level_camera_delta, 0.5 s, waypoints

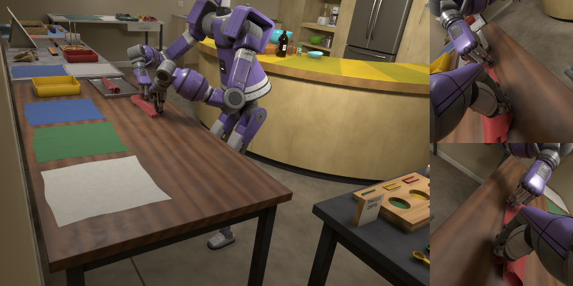R -290 511 1590, 1 100 0, 45 0 -89, 0, tips 16 39 124, 24 49 125, 6 48 126, -10 43 56. L -205 511 1448, 1 100 0, 52 0 -86, 0, tips 14 -37 125, 24 -49 125, 6 -50 126, -10 -43 56. Base. Camera 1409, 3 41 91, 100 -8 0

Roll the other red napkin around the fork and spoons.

R500503500t500511496i499496498m500494497r500499500 L500502500t502484495i498505498m499507496r500500500 B500500500
